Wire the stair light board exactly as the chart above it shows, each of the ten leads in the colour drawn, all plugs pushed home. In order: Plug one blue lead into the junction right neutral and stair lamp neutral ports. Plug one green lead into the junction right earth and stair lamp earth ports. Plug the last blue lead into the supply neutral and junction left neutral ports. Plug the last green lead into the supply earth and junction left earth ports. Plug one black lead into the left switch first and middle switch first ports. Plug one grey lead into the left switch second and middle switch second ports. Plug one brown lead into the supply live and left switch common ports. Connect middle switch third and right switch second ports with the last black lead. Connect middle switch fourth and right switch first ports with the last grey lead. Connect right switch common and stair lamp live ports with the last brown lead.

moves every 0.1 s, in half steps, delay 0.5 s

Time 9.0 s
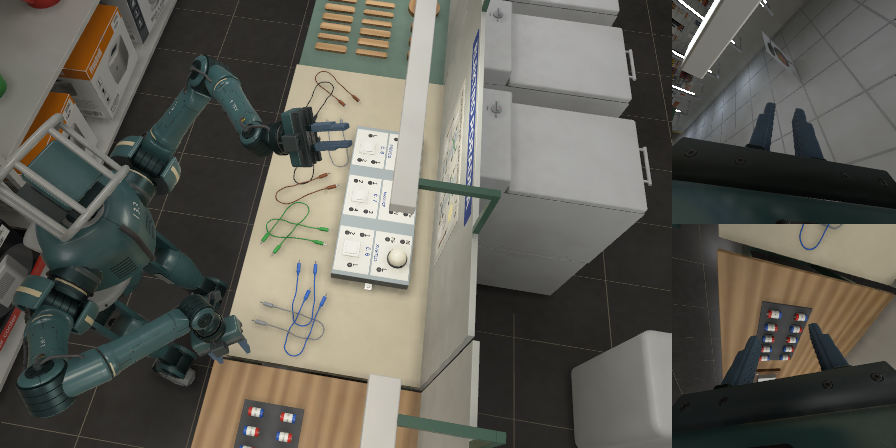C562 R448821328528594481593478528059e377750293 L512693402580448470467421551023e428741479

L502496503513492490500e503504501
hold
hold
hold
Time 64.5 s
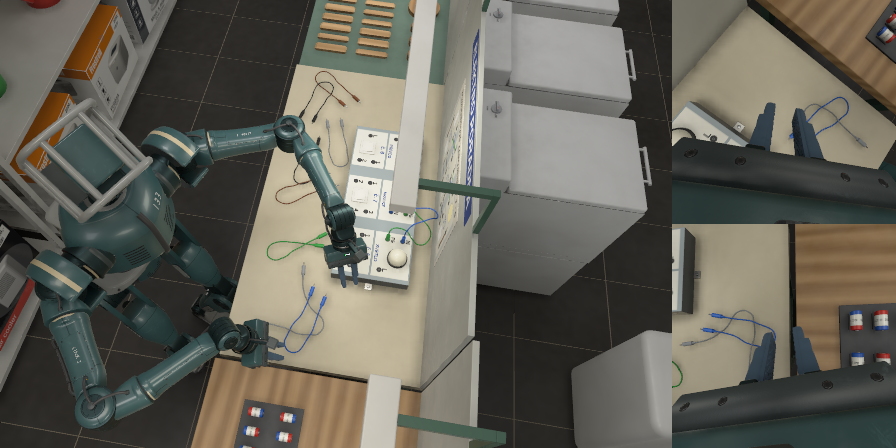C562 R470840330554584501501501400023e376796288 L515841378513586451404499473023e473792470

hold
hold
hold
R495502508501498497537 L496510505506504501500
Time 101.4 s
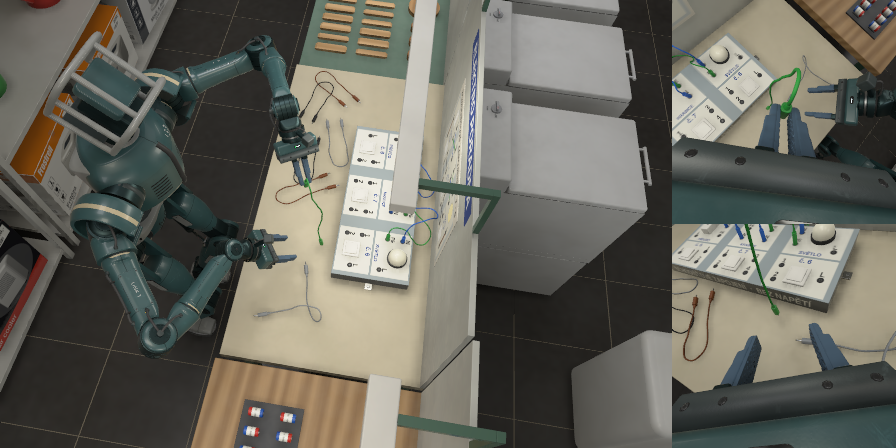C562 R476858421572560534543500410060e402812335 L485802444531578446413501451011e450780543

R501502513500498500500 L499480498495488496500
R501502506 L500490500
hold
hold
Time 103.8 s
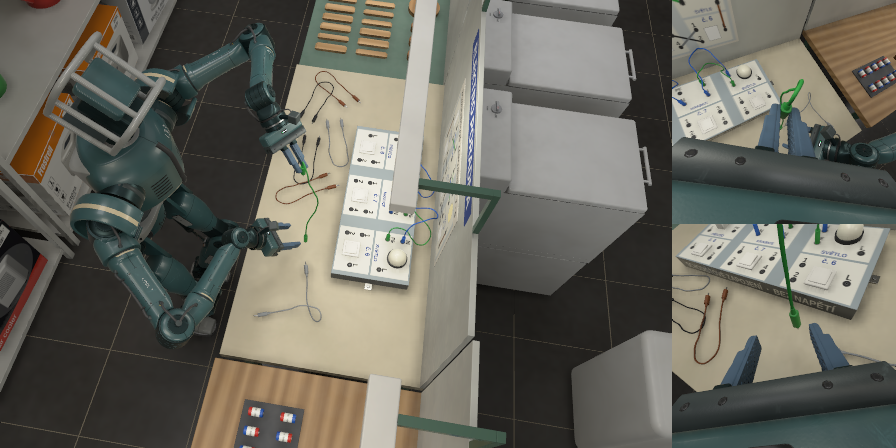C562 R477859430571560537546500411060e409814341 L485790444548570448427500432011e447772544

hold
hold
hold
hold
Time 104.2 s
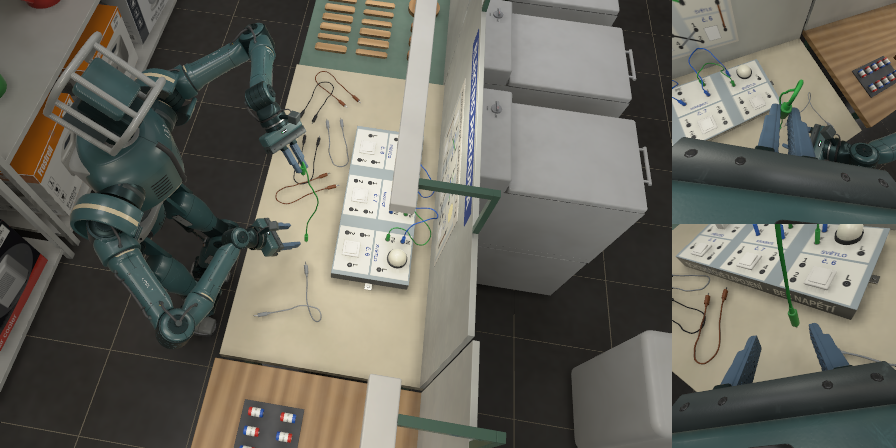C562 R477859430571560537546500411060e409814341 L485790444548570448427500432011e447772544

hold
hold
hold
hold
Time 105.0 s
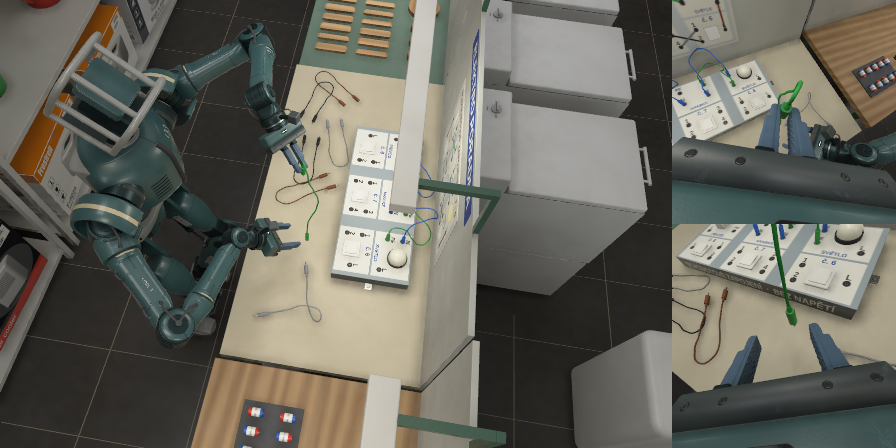C562 R477859430571560537546500411060e409814341 L485790444548570448427500432011e447772544

hold
hold
R506506499496500505480
R516514500493500511500
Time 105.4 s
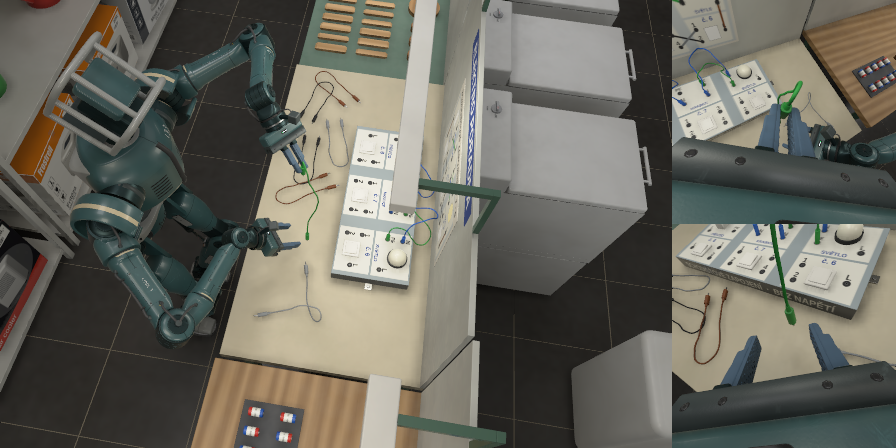C562 R477859430571560537546500411060e409814341 L485790444548570448427500432011e447772544

R528520504490500518500
R536522506489500521500
R536518509492500517500
R532514511495500510500e530488531
R525508510e521492522
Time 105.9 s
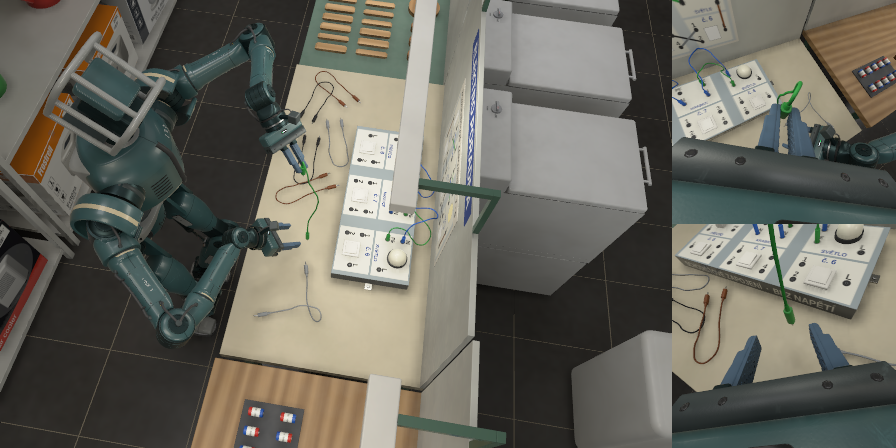C562 R478860429569563536546500411053e411813342 L484790444548570448427500432011e447772544

R516502507e512494512
R507500503
hold
hold
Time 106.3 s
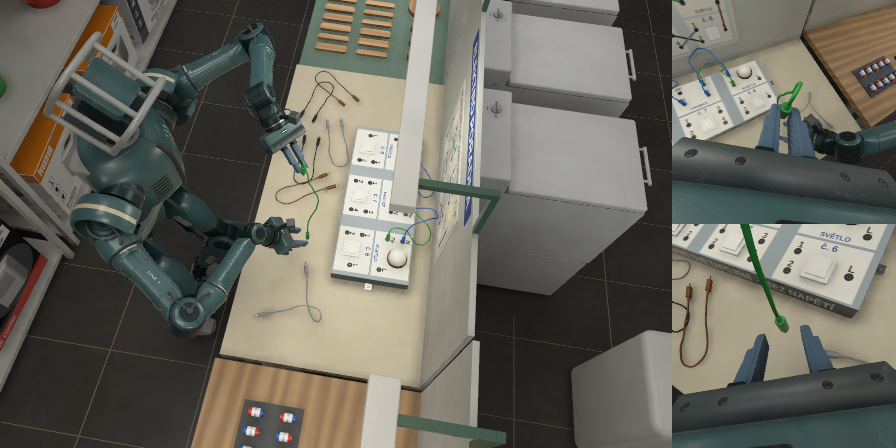C562 R485864431560573531546500411040e419809349 L485790444548570448427500432011e447772544

R500500500500500500460
hold
hold
hold
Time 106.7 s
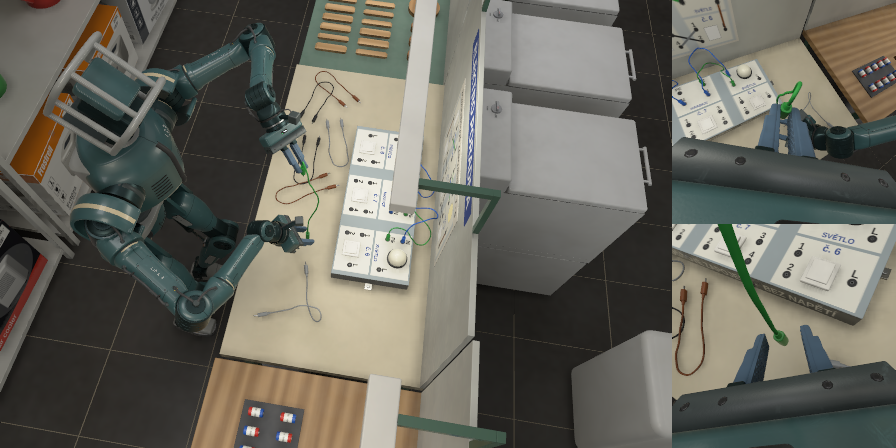C562 R488865432560574531546500411040e420808351 L485790444548570448427500432011e447772544

hold
hold
R499500498 L499502503
R496498490501502502500 L504508510502500503500
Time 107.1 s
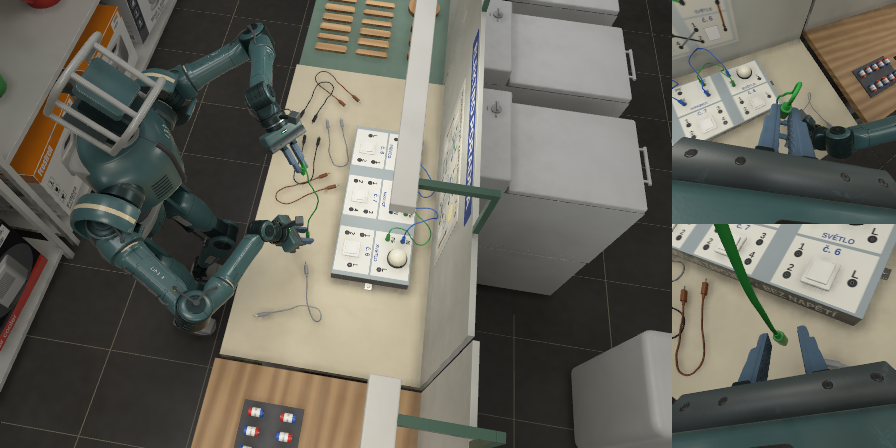C562 R488865432560574531546500411020e420808351 L485790444548570448427500432011e447772544

R493494481500502504500 L507518519501500506500
R489488467501500509500 L511532533503498512500
R486482455504500514500 L515544547505498516500
R483474442506502517500 L521560557505498520500
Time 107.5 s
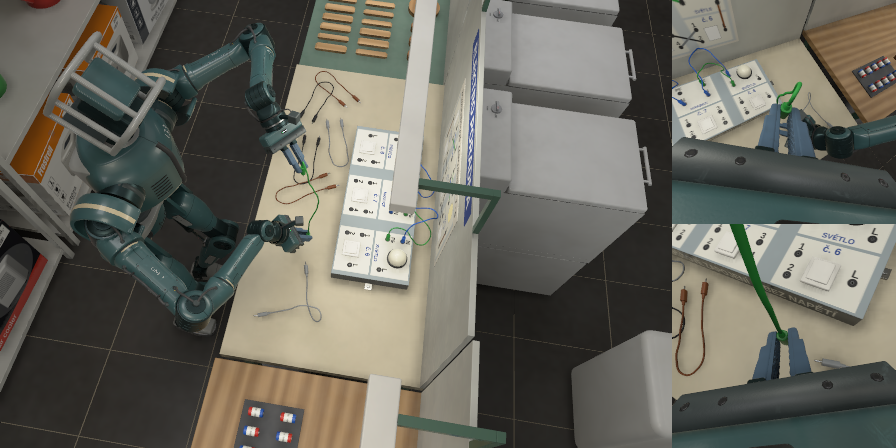C562 R488865432560574531546500411012e420808351 L484790444548570448427500432011e447772544

R482468436505502520500 L521574562505498523500
R483458442504502518500 L520586556505498523500
R488450453504502518500 L516592544504496521500
R492442465504502518500 L511598533504496518500e493532519
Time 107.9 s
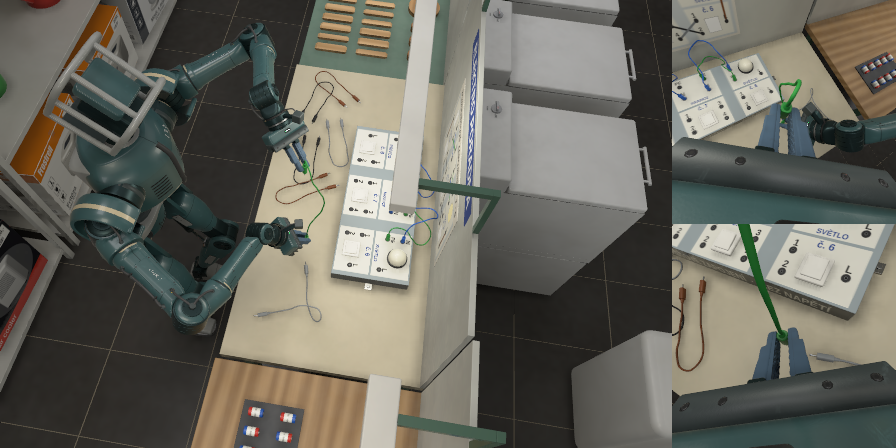C562 R486863425555577532545504411012e417805346 L487797451543575450427496431011e446776548

R495440473503502517500 L507600526503498517500
R497444483501502513500e496468498 L503590517504498514500
R499454487500502512500 L503576512502498511500
R499466491501500509500 L502552508501498506500
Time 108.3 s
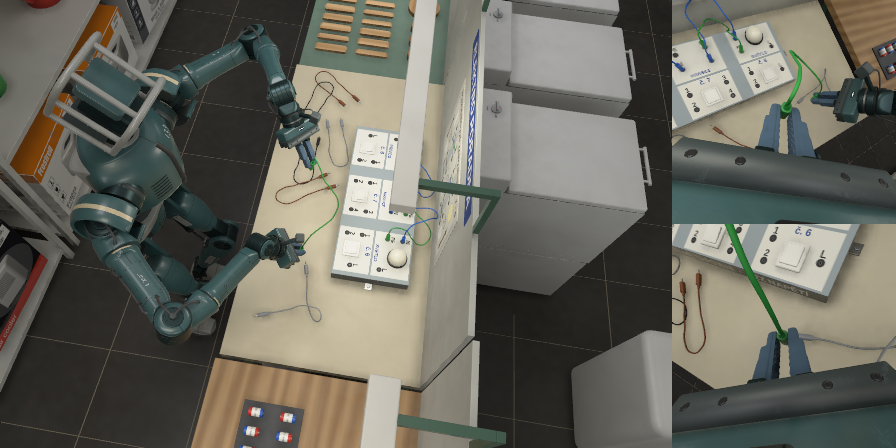C562 R483855414546582534543513411012e409798338 L490812462532582453430487430011e444785555

R500478493 L501534506500498504500
R501490497501500502500 L501516502
hold
R500500500 L500500500
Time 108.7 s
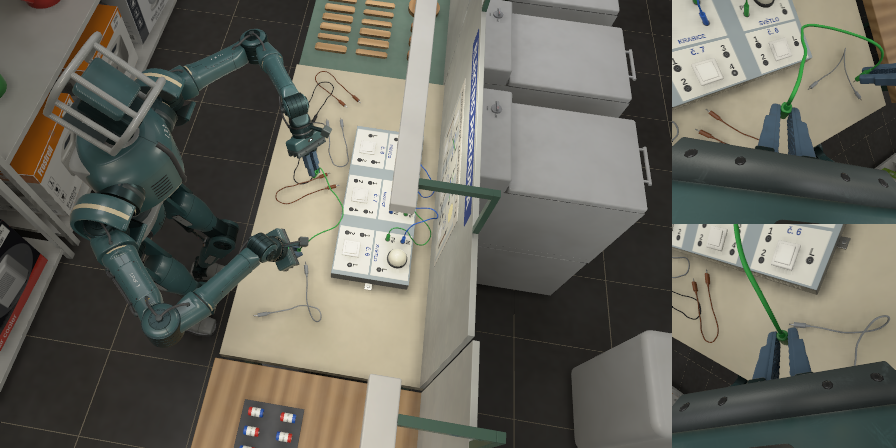C562 R481842409536587535540520410012e408792337 L491834467522587455433480428011e444792557

hold
hold
B501503500
B504507500
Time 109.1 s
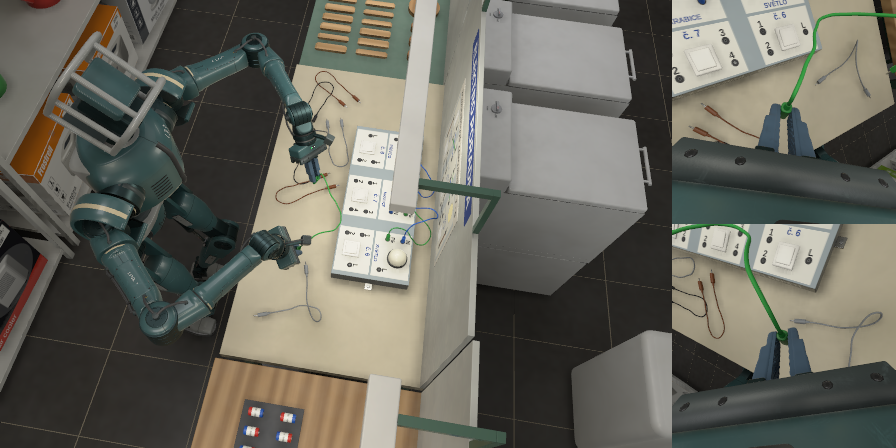C562 R481839408534587536539521411012e408791337 L491839468520587456434479428011e443794557

B507513500
B510518501
B512523501
B515526500
B516530500
B518533501
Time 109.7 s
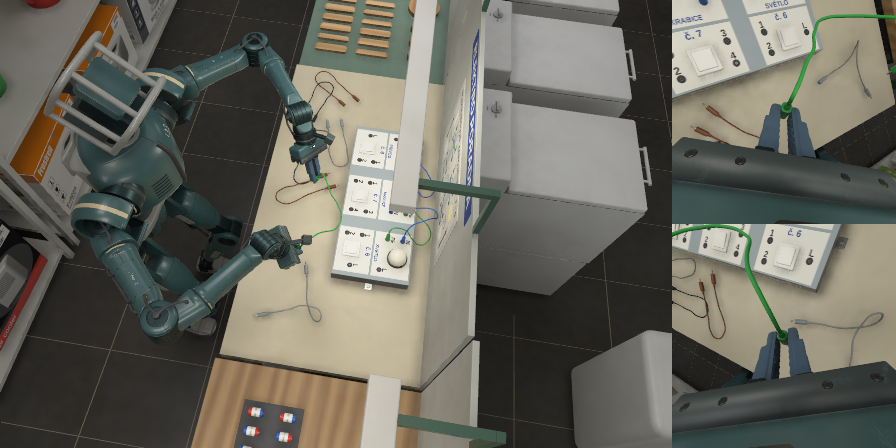C562 R482839410534587536539521411012e410791340 L492839469521587456434479428011e445794560

B519535501
B520536501
B520537501
B519536501
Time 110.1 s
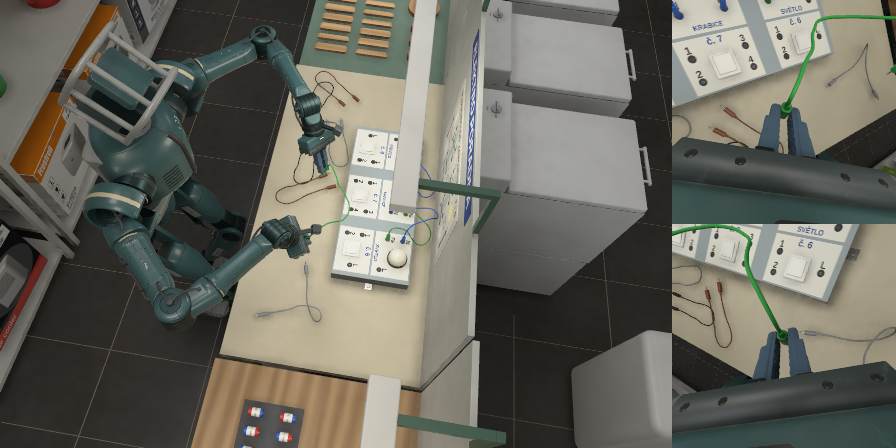C562 R490839419534587536539521411012e418791350 L500839479521587456434479428011e453794570

B519535501
B518533500
B517531500
B515528501
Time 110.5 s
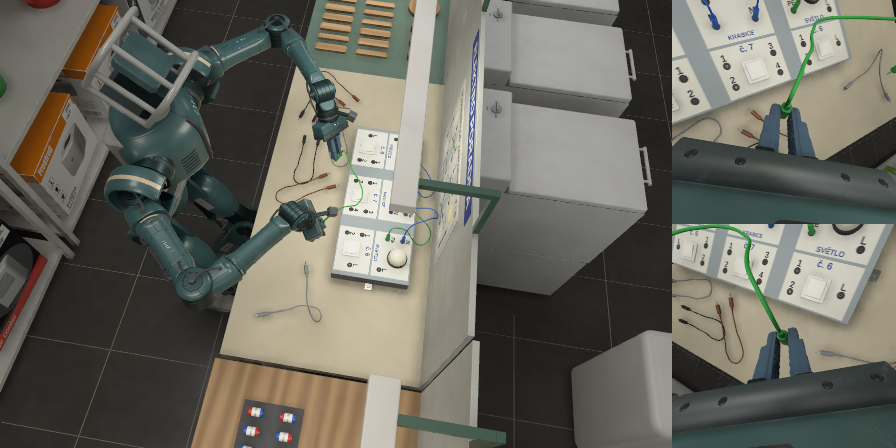C562 R502839435533587536540521411012e429791364 L512839495521587456434479428011e464794584

B513524501
B510519500
B508515500
B505510500
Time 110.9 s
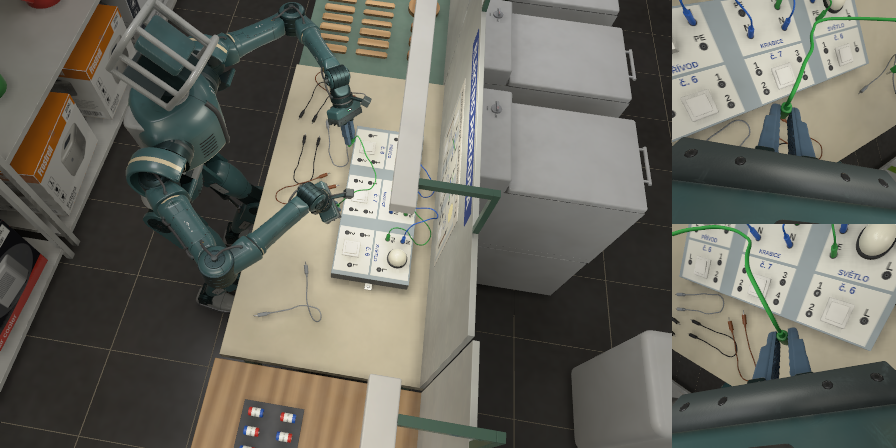C562 R513839449533587536540521411012e439791377 L522839508521587456435479427011e474794598

hold
hold
hold
hold
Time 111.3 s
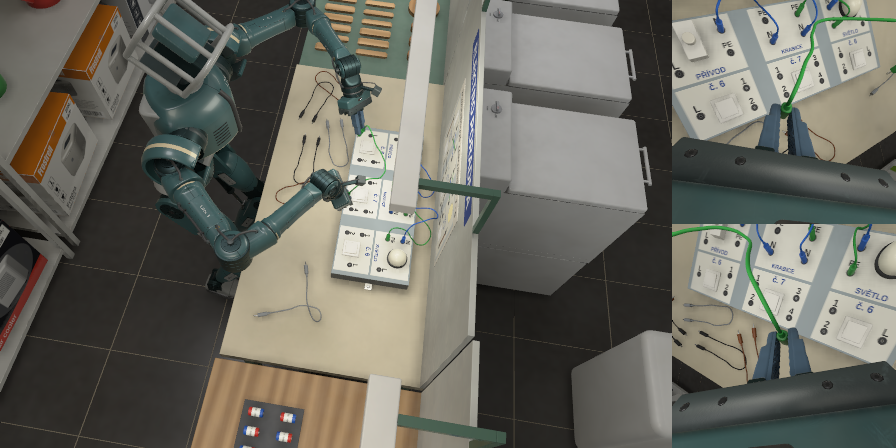C562 R519839457533587536540521411012e446791385 L528839516521587456435479427011e480794606

hold
hold
hold
R512500504 L507502503
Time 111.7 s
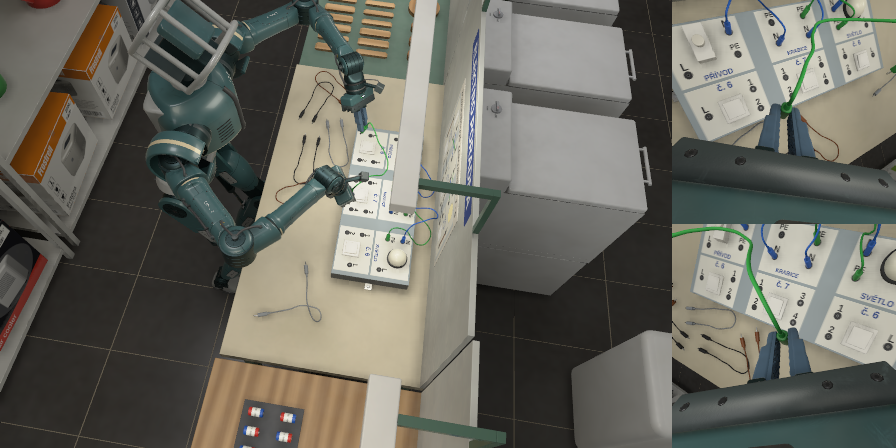C562 R519839458533587536540521411012e446791386 L528839517521587456435479427011e480794607

R530502510498498501500 L516504507497498499500
R551504518497494499500 L528508511496496500500
R568506524497492499500 L539512514496494500500
R590508529496492500500 L550514516494492499500
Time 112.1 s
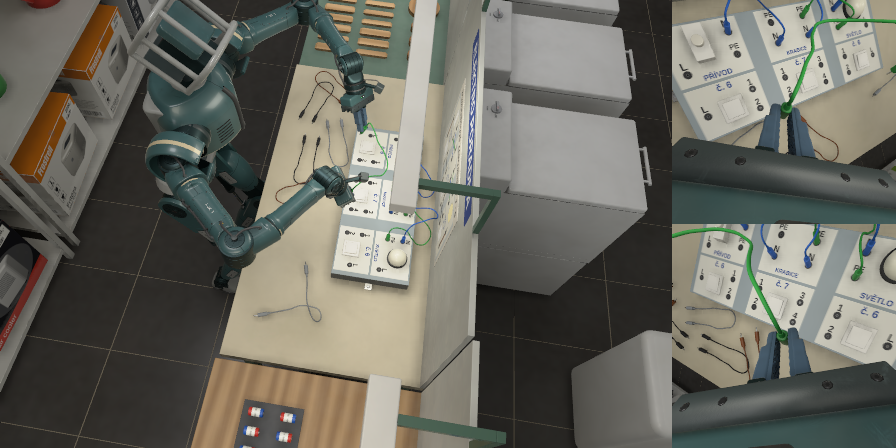C562 R519839458533587536540521411012e446791386 L529839517521587456435479427011e480794607

R604508535494490499500 L556516519493490497500
R603514538493490497500 L556524519493490497500
R597522539494490494500 L553530514494492494500
R585534539497490488500 L547540504495496489500
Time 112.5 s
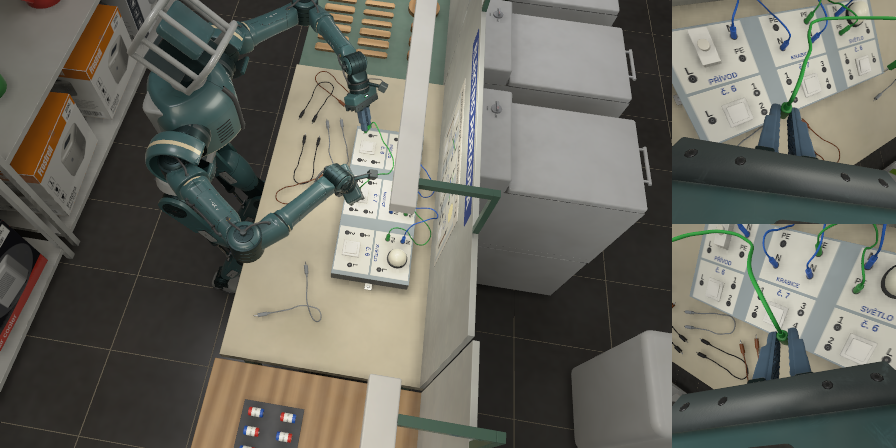C562 R529839461532588536543520412012e454791393 L534840519522586454437477426011e480795607

R572546541498492482500 L541550494497498483500
R554560538498494478500 L532560487499498479500
R541566536500496474500 L526566484501498476500
R531566528506496471500 L521566485502500473500
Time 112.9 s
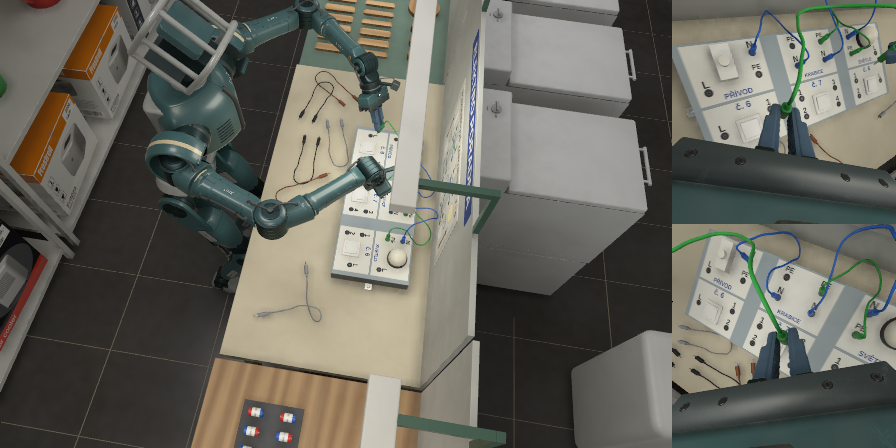C562 R553843471530589535551516416012e469794413 L547847523528583452441475423011e481799605

R524562523507496470500 L517562485504500472500
R519554516508500474500 L516552488505500474500
R518542515506500480500 L515540486504500479500e503520486
R517528513503500486500 L515526486503500486500
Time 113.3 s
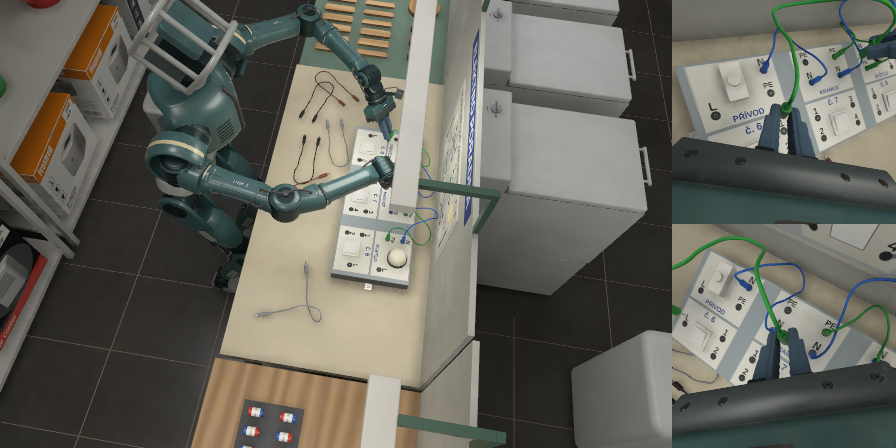C562 R563855478540584536556508418012e473802425 L553858521539578452439483423011e482805603

R516516511502500492500 L513516487502500492500
R512506509 L511508491
R508504505 L509504495
R504502502 L505500497
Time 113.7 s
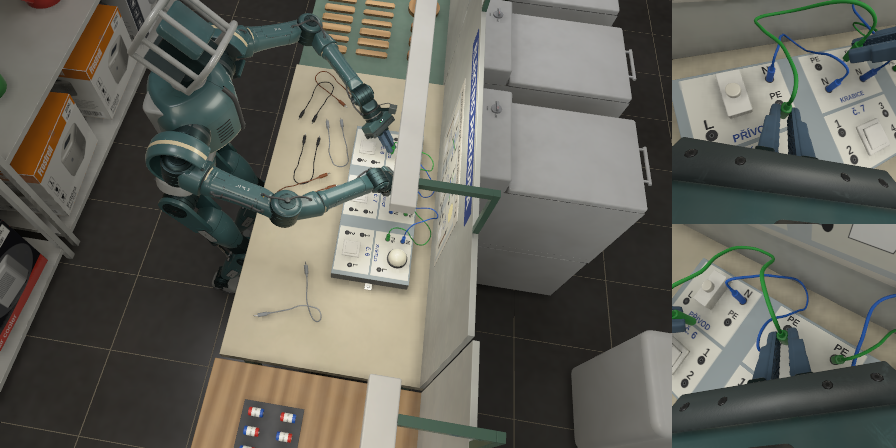C562 R568866482555573541558502419012e472812426 L557870518553571454436497423011e483812600

hold
hold
hold
R500500500
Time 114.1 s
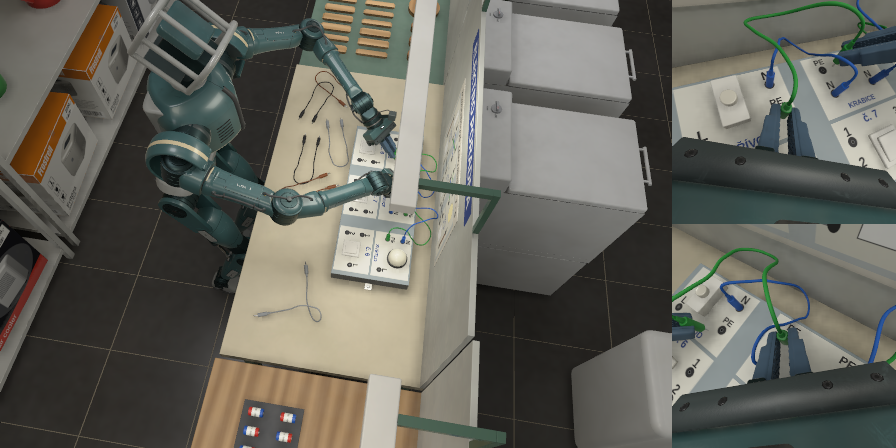C562 R571869484557571541558500419012e472814430 L560872516556569454436500423011e484813597

hold
R501502502 L503502498501500502500
R504506502 L507506496
R505508504502500499500 L506508494501500502500
R505506504 L507508496501498502500
R505504504 L506506494501500502500
R505506504 L506506494501500502500
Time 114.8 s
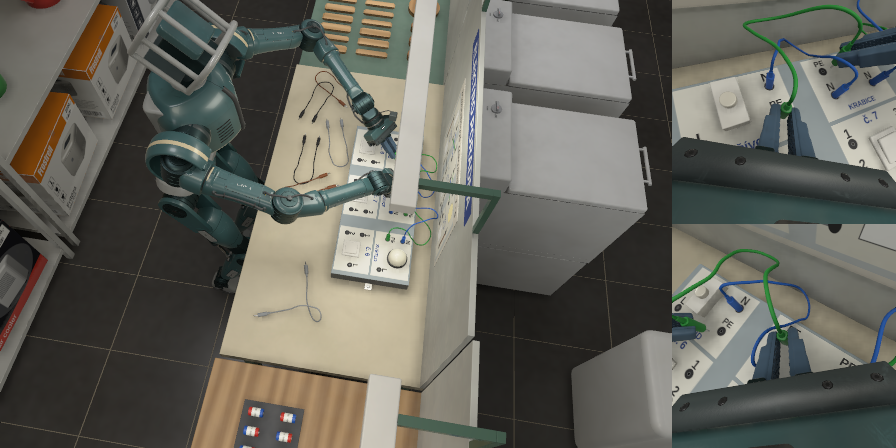C562 R571869484557571541558500419012e472815431 L560872516555570454436500423011e484813596

R504508502 L505508497
R503508501 L502508499
R500508500 L500508500
R500508500 L500508500
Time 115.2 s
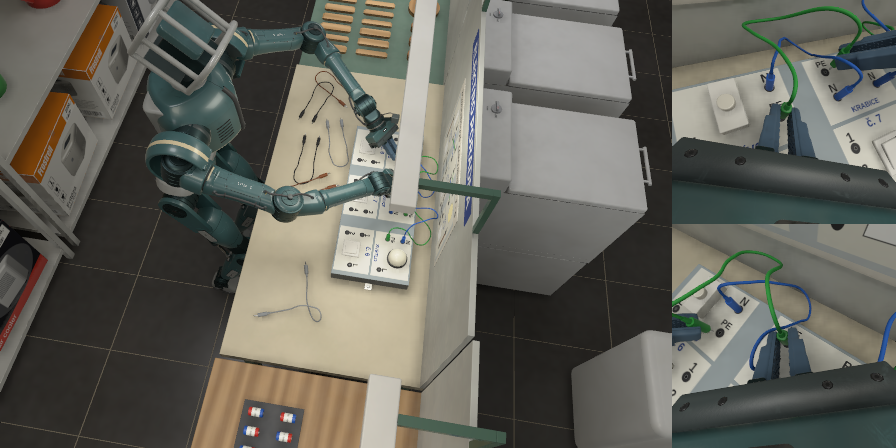C562 R572871485557570542558501419012e473816433 L562874514554571455436500423011e485814594

R500508500 L500510500
R500508500 L500510500
R500500500 L500500500
hold
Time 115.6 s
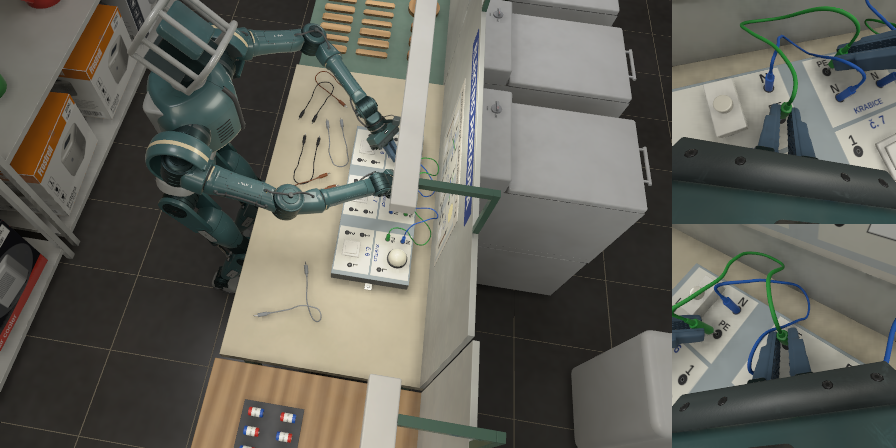C562 R572872485557570542558501419012e473817435 L562876514554571455437500423011e486814593

hold
hold
hold
hold
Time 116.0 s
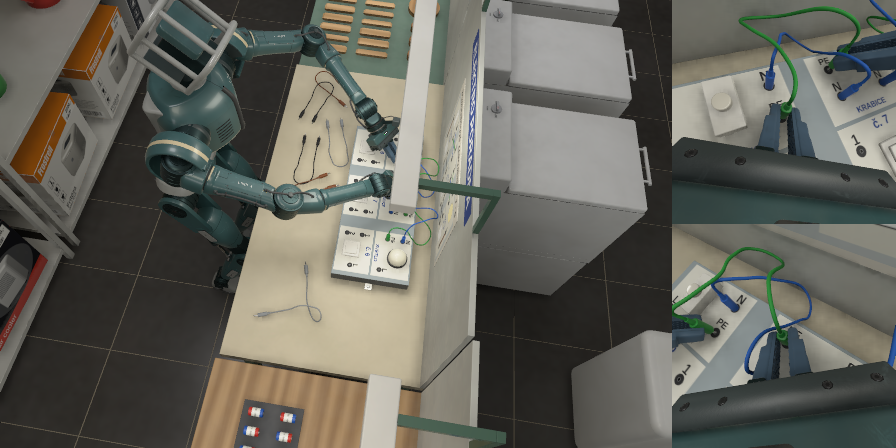C562 R572873485557571542558501419012e473818435 L562877514554571456437500423011e485815593

L498500501
L495494503
L493490504
L493488507
L491492508
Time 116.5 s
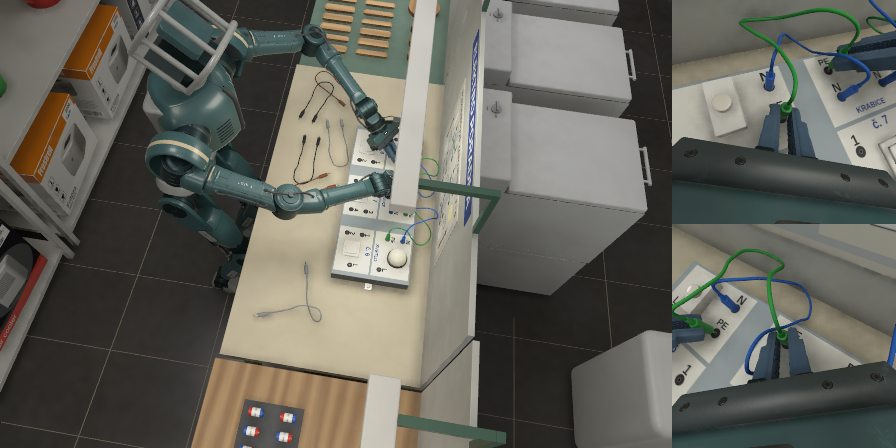C562 R572873485557570542558501419012e473817435 L562876514554571455437500423011e486815593

R499500498501500502500 L494496506
hold
R500500500
hold
